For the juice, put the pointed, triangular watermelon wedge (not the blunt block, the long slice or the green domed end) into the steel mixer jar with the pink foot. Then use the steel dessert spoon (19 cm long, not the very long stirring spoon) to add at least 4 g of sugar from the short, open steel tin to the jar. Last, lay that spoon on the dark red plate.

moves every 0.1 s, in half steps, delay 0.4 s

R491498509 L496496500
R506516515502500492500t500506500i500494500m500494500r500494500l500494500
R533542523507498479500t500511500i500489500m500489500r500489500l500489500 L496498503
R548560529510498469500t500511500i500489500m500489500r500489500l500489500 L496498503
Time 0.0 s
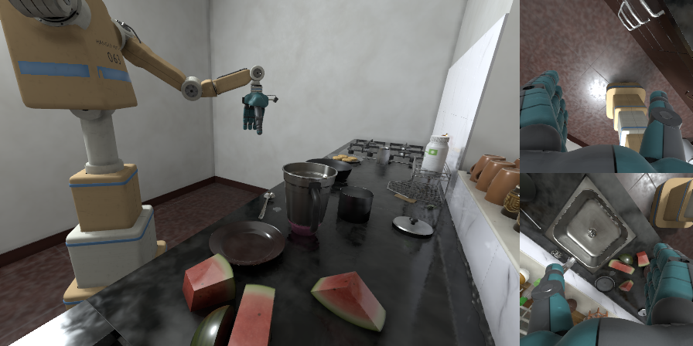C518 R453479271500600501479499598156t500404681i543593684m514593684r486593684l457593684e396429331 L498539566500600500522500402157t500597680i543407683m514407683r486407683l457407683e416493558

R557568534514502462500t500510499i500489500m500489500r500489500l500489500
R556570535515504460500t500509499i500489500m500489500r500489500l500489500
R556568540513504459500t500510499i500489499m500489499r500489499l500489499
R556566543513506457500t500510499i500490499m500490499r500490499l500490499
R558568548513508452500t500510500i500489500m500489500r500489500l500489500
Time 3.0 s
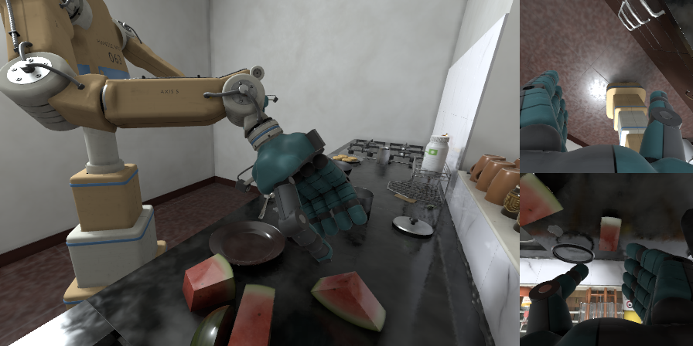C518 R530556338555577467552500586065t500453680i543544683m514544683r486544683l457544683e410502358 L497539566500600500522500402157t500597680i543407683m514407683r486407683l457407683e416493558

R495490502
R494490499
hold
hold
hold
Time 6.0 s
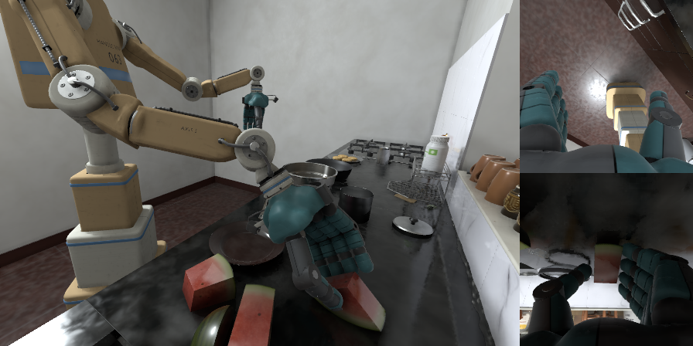C518 R536577336555577467551500586051t500460680i543536683m514536683r486536683l457536683e419505370 L498539566500600500522500402157t500597680i543407683m514407683r486407683l457407683e416493558

Rt500499500
hold
Rm500495500r500495500l500495500
hold
hold
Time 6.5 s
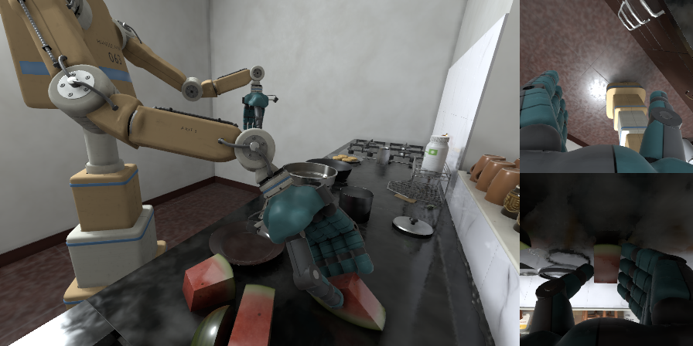C518 R536577336555577467552500586045t500464680i543534683m514534683r486534683l457534683e419505370 L498539566500600500521500402157t500597680i543407683m514407683r486407683l457407683e416493558

Rm500495500r500495500l500495500
hold
hold
Rm500495500r500495500l500495500
hold
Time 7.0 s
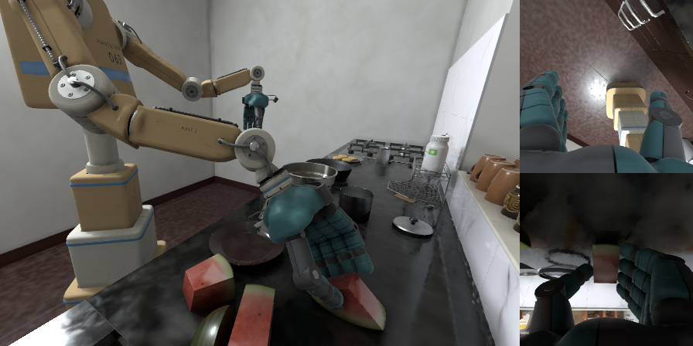C518 R536577336555577467552500586044t500462681i543533683m514533683r486533683l457533683e419505370 L498539566500600500521500402157t500597680i543407683m514407683r486407683l457407683e416493558

Rm500499500
Rt500503500i500499500r500499500l500499500
Rt500508498i500497499m500497499r500497499l500497499
Rt500513497i500495499m500495499r500495499l500495499
Rt500513497i500495499
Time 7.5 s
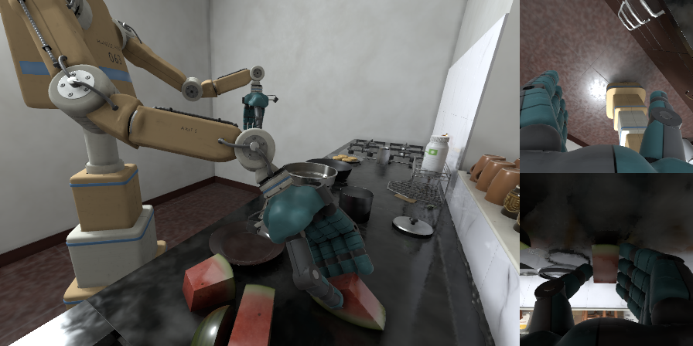C518 R536577336555577467551500586044t500462681i543532684m514532684r486531684l457531684e419505370 L498539566500600500521500402157t500597680i543407683m514407683r486407683l457407683e416493558

R496476500t500512497i500494499m500494499r500494499l500494499
R494444499502500501500i500494499m500494499r500494499
R495414497510500503500m500493499r500493499
R494394499517500507500
R495384509523502513500
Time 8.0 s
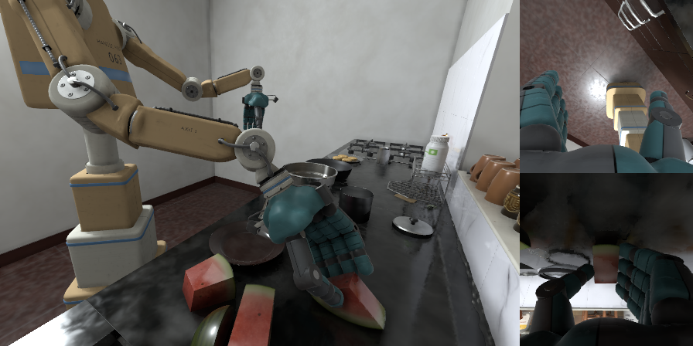C518 R536577336555577467552500586039t500465680i543531683m514531683r486531683l457531683e419505370 L498539566500600500521500402157t500597680i543407683m514407683r486407683l457407683e416493558

R495382525527504517500
R495386545529504518500
R498392565530506516500
R498402579528508515500
R499408589528506515500
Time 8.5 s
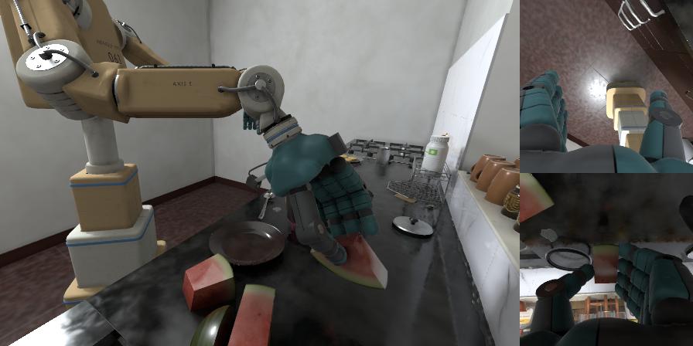C518 R535557336550583475552494585038t500465680i543529684m514529684r486530684l457529684e418497360 L498539566500600500522500402157t500597680i543407683m514407683r486407683l457407683e416493558

R498416595530504516500
R498424599532504517500
R497436605533504518500
R494454611535502519500
R493474608533502518500
